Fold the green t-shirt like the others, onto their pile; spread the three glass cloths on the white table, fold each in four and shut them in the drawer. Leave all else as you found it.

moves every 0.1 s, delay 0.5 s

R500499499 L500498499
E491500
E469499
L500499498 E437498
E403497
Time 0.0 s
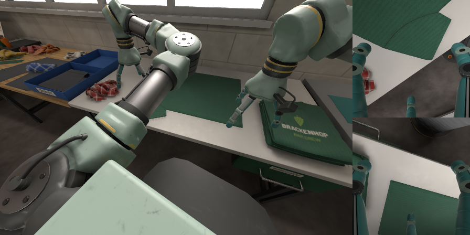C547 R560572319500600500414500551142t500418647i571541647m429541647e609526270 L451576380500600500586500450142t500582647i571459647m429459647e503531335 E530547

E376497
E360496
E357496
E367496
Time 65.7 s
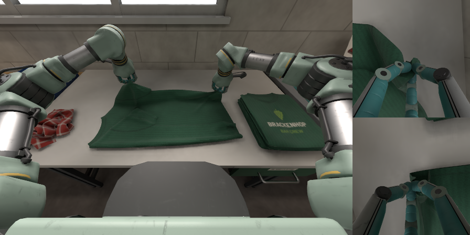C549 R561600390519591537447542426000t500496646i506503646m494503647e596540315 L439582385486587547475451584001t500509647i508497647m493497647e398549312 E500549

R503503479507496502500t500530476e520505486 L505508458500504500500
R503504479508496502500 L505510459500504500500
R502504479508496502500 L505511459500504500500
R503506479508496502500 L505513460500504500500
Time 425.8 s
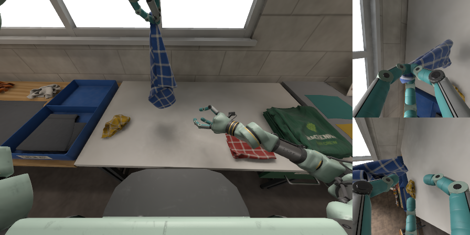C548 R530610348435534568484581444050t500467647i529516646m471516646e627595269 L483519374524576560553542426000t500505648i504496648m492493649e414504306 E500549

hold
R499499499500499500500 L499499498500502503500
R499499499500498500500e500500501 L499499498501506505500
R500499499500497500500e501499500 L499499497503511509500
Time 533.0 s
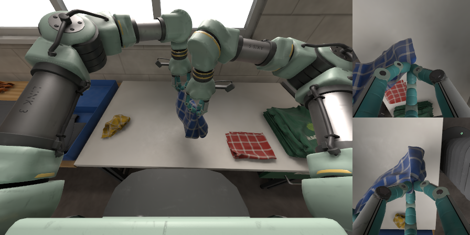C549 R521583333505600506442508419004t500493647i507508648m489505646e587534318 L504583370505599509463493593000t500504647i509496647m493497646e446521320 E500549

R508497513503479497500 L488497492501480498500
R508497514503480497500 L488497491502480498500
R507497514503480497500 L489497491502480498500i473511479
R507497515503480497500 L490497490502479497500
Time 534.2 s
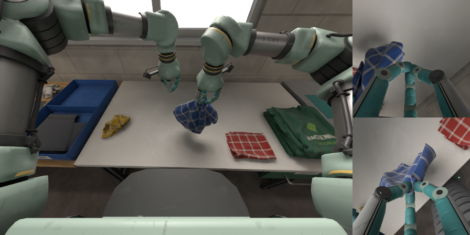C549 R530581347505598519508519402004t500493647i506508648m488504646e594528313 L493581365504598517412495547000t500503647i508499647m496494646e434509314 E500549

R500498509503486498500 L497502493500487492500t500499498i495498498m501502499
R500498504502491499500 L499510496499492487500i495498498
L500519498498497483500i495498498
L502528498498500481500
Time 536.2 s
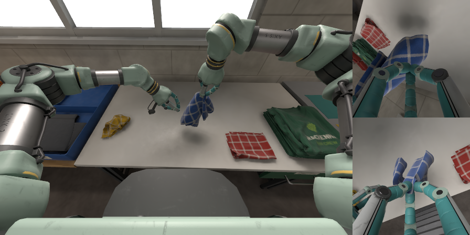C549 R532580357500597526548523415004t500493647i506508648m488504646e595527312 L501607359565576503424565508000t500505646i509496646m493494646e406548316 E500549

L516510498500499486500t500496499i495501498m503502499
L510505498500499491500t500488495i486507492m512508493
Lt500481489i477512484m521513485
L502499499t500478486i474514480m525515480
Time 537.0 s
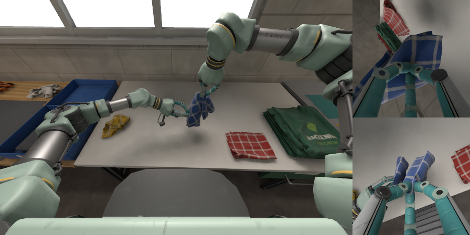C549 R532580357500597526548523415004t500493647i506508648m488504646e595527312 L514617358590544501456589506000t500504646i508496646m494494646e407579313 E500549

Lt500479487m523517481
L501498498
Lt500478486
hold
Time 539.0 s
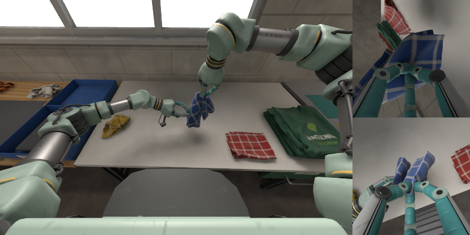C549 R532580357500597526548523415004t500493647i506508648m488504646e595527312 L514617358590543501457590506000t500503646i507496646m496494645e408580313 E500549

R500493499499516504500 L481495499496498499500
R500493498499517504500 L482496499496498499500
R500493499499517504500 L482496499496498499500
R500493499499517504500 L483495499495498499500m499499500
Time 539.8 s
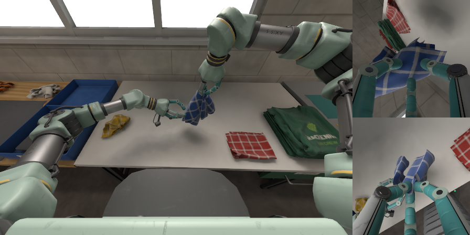C549 R532578357501597524526523406004t500493647i506508648m488504646e594527312 L507615359591542501458591500039t500528646i524486647m476487646e402580310 E500549

R500492499498517504500 L487496499496498499500e496506495
R500493499499517504500 L489497499495498499500e497505496
R500494498499517503500 L491497499495498499500
R500495499500517503500 L493497499496498500500
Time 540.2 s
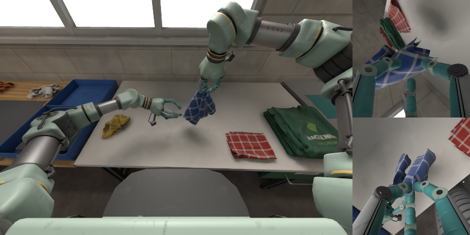C549 R532576357501597523507522403004t500493647i507508648m488504646e594526312 L501614359591541501459591494041t500528646i525486647m475486646e399580308 E500549

R500495499499517503500 L494497499496499500500e500504498
R501495499499517503500 L494497499496499499500e501506498
R501495499499517503500 L494497499495498499500e501507497
R501495499500516503500 L494497499495498499500
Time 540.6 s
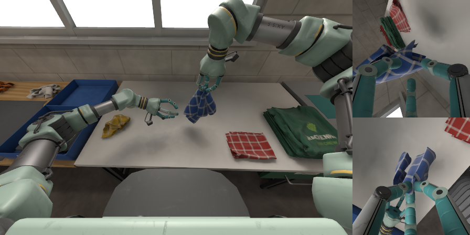C549 R532574357500598521488520403004t500493647i507508648m488505646e593526313 L497614359592540501460591489041t500528646i525486647m475486646e396582305 E500549

R500494498500516503500 L494497499495498500500
R500494498500517503500e495505504 L494497499496498500500
R500494499499517503500 L494498499496498499500
R500495499499517503500 L495498499496498499500
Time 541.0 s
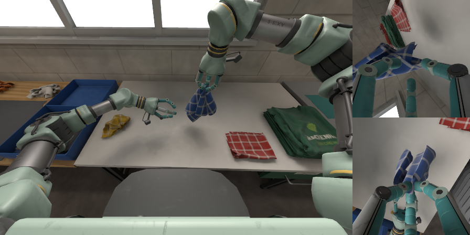C549 R532572357501598520469519407004t500493647i507508648m489505646e593526313 L495613359592540501461591483041t500528646i525486647m475486646e395582304 E500549

R500495499499517503500 L495498499495498499500e501504499
R500495498499517503500 L495497499495498500500e501504499
R501495498499517503500 L495497498496499500500e501506498
R501494499499517503500 L495497498496499499500
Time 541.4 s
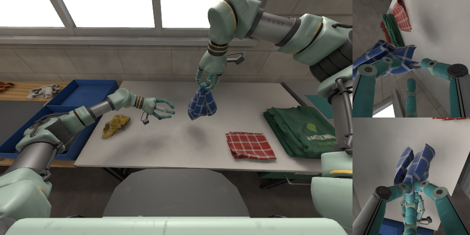C549 R532571357501598519452517414004t500493647i507507648m489505646e592527313 L492613359592539501462590478041t500528646i525486647m475486646e395583303 E500549

R501494499500517503500 L495497498496498499500
R500494499500517503500 L495498499495498499500
R500494499500517503500 L495497499495498500500
R500494499499516503500 L496498499495498500500
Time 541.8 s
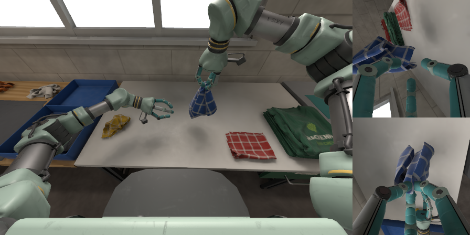C549 R532570357501598517436514425004t500493647i507507648m489505646e591527314 L491613359592538501463589472041t500528646i525486647m475486646e394584302 E500549

R501494499499516503500 L496497499496498499500e502503500
R501494498499517503500 L496497499496498499500e502506499
R501494498499517503500 L496497499496499499500e503507498
R500494498500517503500 L496498499496499500500
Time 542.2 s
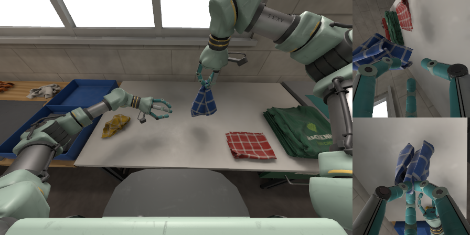C549 R532568357501599516422511439004t500493647i507507648m489505646e591527314 L489612359593538501465588467041t500528646i525486647m475486646e393584301 E500549

R500494499500516503500 L496498499496499500500
R501495499500514502500 L497498499496498500500
R501496499499511502500 L497498498
R501497499499507501500 L499498498498499499500
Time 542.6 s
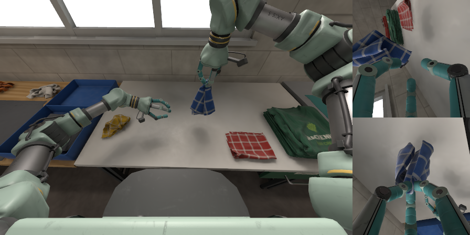C549 R532567357501599515412508454003t500493647i507507648m489505646e590527315 L487612359593537501466586462041t500528646i525486647m475486646e392585301 E500549

R500497498500504501500
hold
hold
R501499499
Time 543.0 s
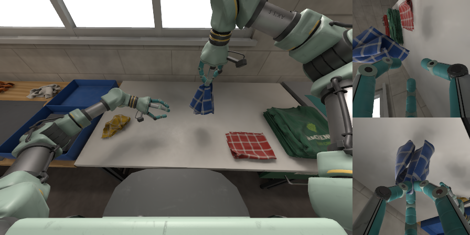C549 R532566357501599515405505471003t500493647i507507648m489506646e590528315 L486612359593537500467584457041t500528646i525486647m475486646e392586300 E500549

hold
hold
L500499499
hold
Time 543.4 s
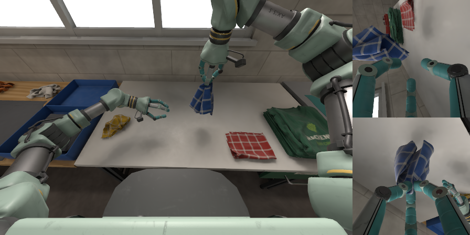C549 R532565357500599514403504477003t500493647i507507648m489506646e590527315 L486611359593536500468584455041t500528646i525486647m475486646e392586300 E500549

hold
hold
hold
hold
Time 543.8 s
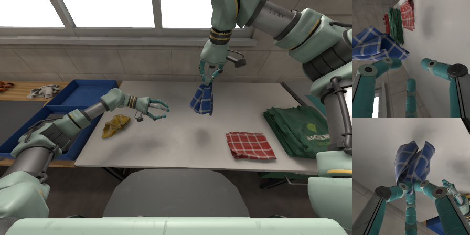C549 R532565357500599514403504477003t500493647i507507648m489506646e590528315 L486611359593536500468584455041t500528646i525486647m475486646e392586300 E500549

hold
hold
hold
hold
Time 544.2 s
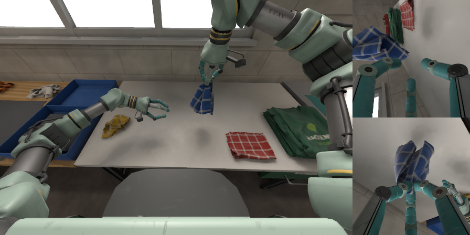C549 R532565357500599514403504477003t500493647i507507648m489506646e590528315 L485612359593536500468584455041t500528646i525486647m475486646e392586300 E500549

hold
hold
hold
hold
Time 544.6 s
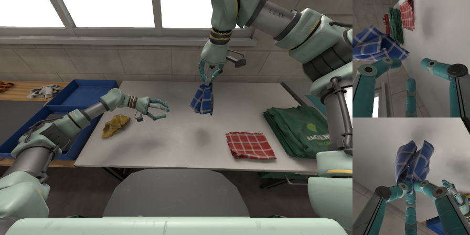C549 R532565357500599514403504477003t500493647i507507648m489506646e590528315 L485612359593536500468584455041t500528646i525486647m475486646e392586300 E500549

hold
hold
hold
hold
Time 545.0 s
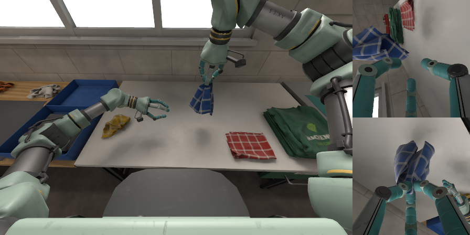C549 R532565357500599514403504477003t500493647i507507648m489506646e590528315 L485612359593536500468584455041t500528646i525486647m475486646e392586300 E500549

hold
hold
hold
hold
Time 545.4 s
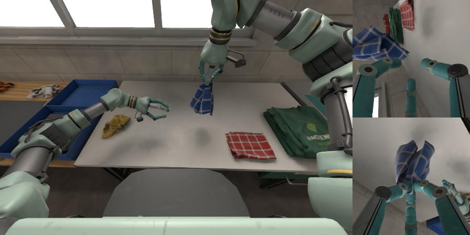C549 R532565357500599514403504477003t500493647i507507648m489506646e590528315 L485612359593536500468584456041t500528646i525486647m475486646e392586300 E500549

hold
L503493499
L506487500500501501500
L510479501500503501500
L513473502500504500500
R502499499 L515469502500504500500
L517467503500504500500e517492516
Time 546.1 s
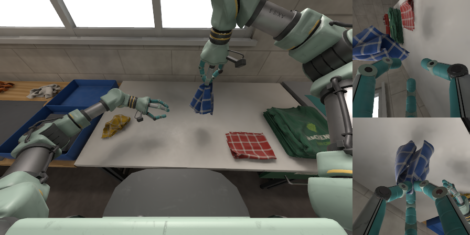C549 R532565357500599514403504477003t500493647i507507648m489506646e590528315 L485612359593536500468584455041t500528646i525486647m475486646e392586300 E500549

L517467502500505500500
L518467502500505500500
L518468502500506500500
R500498498 L520469502500507500500e525490518
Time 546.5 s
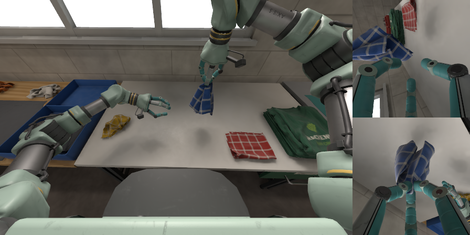C549 R532565357500599514403504477003t500493647i507507648m489506646e590528315 L488607360593536498466583456041t500528646i525486647m475486646e393583302 E500549

L523474501500508500500e531494519
L528481499500509500500e536499519
L531490497500509500500e538504517
L532499494501509500500e537507514
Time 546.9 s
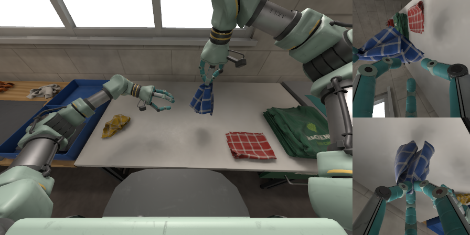C549 R532565357500599514403504477003t500493647i507507648m489506646e590528315 L493596361593536493464583458041t500528646i525486647m475486646e398580307 E500549

L526505492500507500500
L519508492500505500500
L510506493500503500500
hold
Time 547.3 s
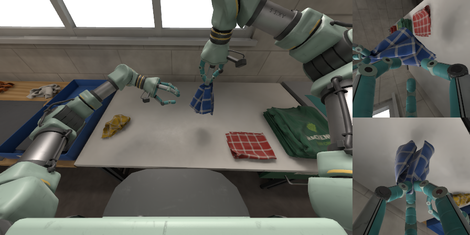C549 R532565357500599514403504477003t500493647i507507648m489506646e590527315 L500588361592536486461583461041t500528646i525486647m475486646e406577312 E500549

hold
hold
hold
hold
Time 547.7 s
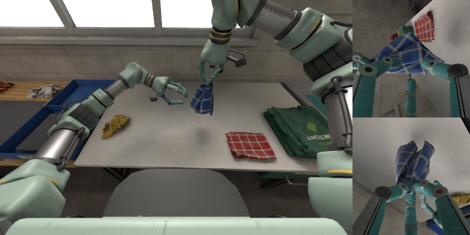C549 R532565357500599514403504477003t500493647i507507648m489506646e590527315 L509589359590536478458583464041t500528646i525486647m475486646e415579316 E500549

hold
L500499499
hold
hold
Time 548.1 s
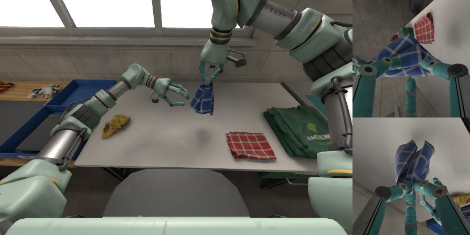C549 R532565357500599514403504477003t500493647i507507648m489506646e590527315 L510590359590536476457583465041t500528646i525486647m475486646e416580316 E500549

hold
hold
hold
hold
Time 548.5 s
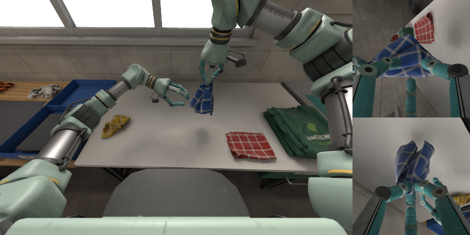C549 R532565357500599514403504477003t500493647i507507648m489506646e590527315 L510590359590536476457583465041t500528646i525486647m475486646e416580316 E500549

hold
hold
hold
hold
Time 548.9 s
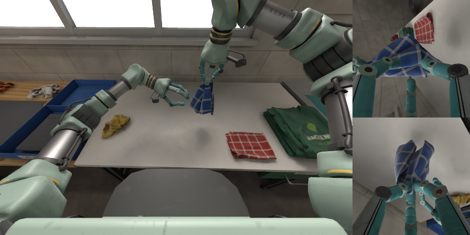C549 R532565357500599514403504477003t500493647i507507648m489506646e590527315 L510590359590536476457583465041t500528646i525486647m475486646e416580316 E500549

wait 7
L503500497
L506501496
L510502494
L513503492
L514504491
L515504491
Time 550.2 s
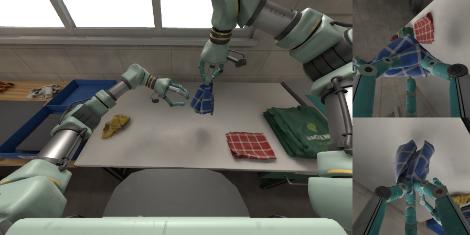C549 R532565357500599514403504477003t500493647i507507648m489506646e590527315 L510590359590536476457583465041t500528646i525486647m475486646e416580316 E500549

L516504491
L516504491
L514504492
L510503493
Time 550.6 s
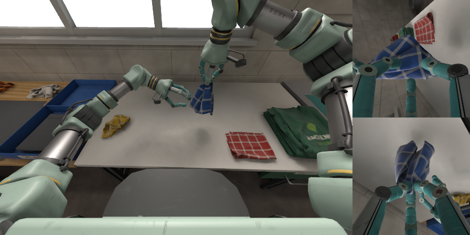C549 R532565357500599514403504477003t500493647i507507648m489506646e590527315 L512591358590536476457583465041t500528646i525486647m475486646e417581316 E500549

L506501496
hold
L501499498
hold
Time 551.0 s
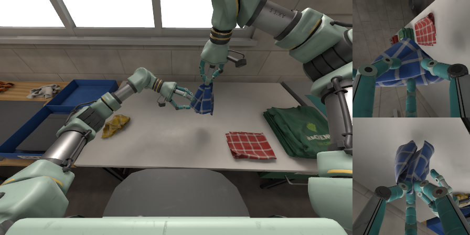C549 R532565357500599514403504477003t500493647i507507648m489506646e590527315 L517593355590536476457583465041t500528646i525486647m475486646e419583316 E500549

hold
Lt500496500i496502500m504502500
hold
Lt500496500i495502500m504502500
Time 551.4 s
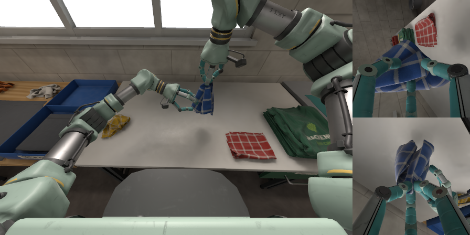C549 R532565357500599514403504477003t500493647i507507648m489506646e590527315 L520594354590536476457583465041t500528646i525486647m475486646e420584316 E500549

Lt500496500i496503500m504503500
Lt500496500i496503500m504503500
Lt500496500i496503500m504503500
Lt500496500i495502500m504502500
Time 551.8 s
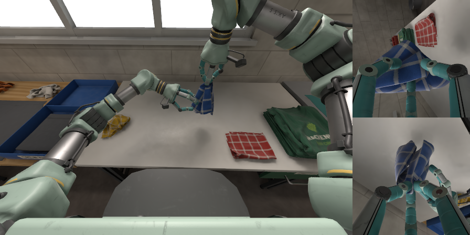C549 R532565357500599514403504477003t500493647i507507648m489506646e590527315 L520594354590536476457583465035t500525646i522487647m478487647e420584316 E500549

Lt500496500i495502500m504502500
Lt500496500i495502500m504502500
Lt500496501i495503500m504502500
Lt500496501i495503500m504502500
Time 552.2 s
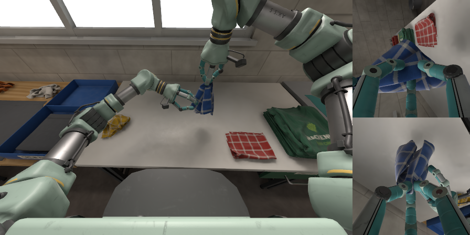C549 R532565357500599514403504477003t500493647i507507648m489506646e590527315 L520594354590536476457583465026t500521646i518490647m481489647e420584316 E500549

Lt500495500i495503500m505503500
Lt500494500i495503500m505503500
Lt500494500i495503500m505503500
Lt500495500i495503500m505503500
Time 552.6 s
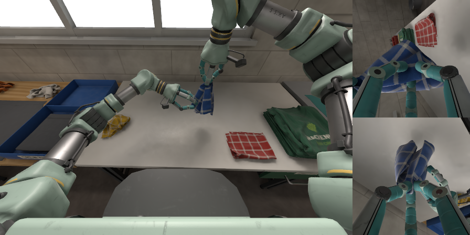C549 R532565357500599514403504477003t500493647i507507648m489506646e590527315 L520594354590536476457583465016t500516646i513492647m486492647e420584316 E500549

Lt500494499i494504499m506503499
Lt500493499i493504499m507504499
Lt500492499i496502498m503502498
Lt500489494i485509491m515508491
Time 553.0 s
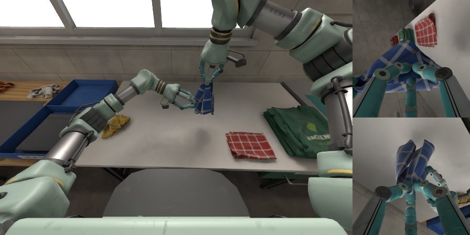C549 R532565357500599514403504477003t500493647i507507648m489506646e590527315 L520594354590536476457583465004t500510647i508495647m491495647e420584316 E500549

Lt500480488i474515481m525515482
Lt500475483i467519473m533520474
hold
hold
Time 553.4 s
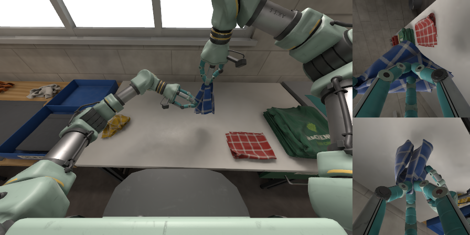C549 R532565357500599514403504477003t500493647i507507648m489506646e590527315 L520594354590536476457583465002t500508649i507496650m491495649e420584316 E500549

hold
hold
hold
hold
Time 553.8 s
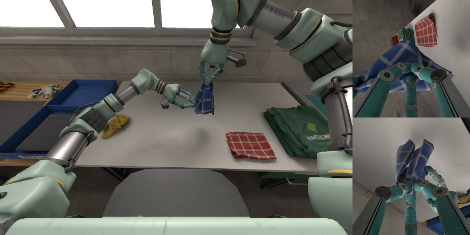C549 R532565357500599514403504477003t500493647i507507648m489506646e590527315 L520594354590536476457583465000t500507648i506497649m491495649e420584316 E500549

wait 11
R500497499500500501500 L497494499501499501500
R500495499500499502500 L493489499501498502500
R500492499500498504500 L488481500501497504500
R500490498500497506500 L484476501501496505500
R499489498500497507500 L481472501501495506500
R499489498500497507500 L481471501502495506500
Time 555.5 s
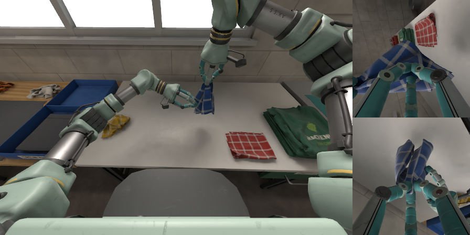C549 R532565357500599514403504477003t500493647i507507648m489506646e590527315 L520594354590536476457583465000t500507648i506497649m491495649e420584316 E500549

R498491499501498507500 L480470501502495506500
R498493499501498507500 L480471501502495506500
R497495499500497507500 L481471501501495506500
R497497499500497507500 L481470501501495506500
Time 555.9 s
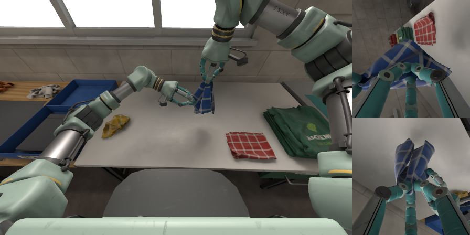C549 R532563357497599514403500475003t500493647i507507648m489506646e591528314 L517590354589540479455582465000t500507648i506497649m491495649e417580316 E500549

R496498499500497508500 L481470501501495507500
R495498499500497508500 L481470500501495507500e488466499
R493498498500496509500 L481470500501496507500e489466498
R491499499500496509500 L481470500501496507500e490468497
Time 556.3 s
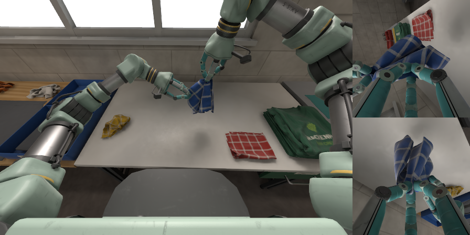C549 R531561357488598514404493472003t500493647i507507648m489506646e593529314 L511581356588546485452580464000t500507648i506498649m491495649e411572316 E500549

R490499499500496509500 L481470500501496507500
R489499499499496509500 L482470500501495508500
R488499499499496509500 L483469501501496508500
R486499499499496510500 L484468501501496509500
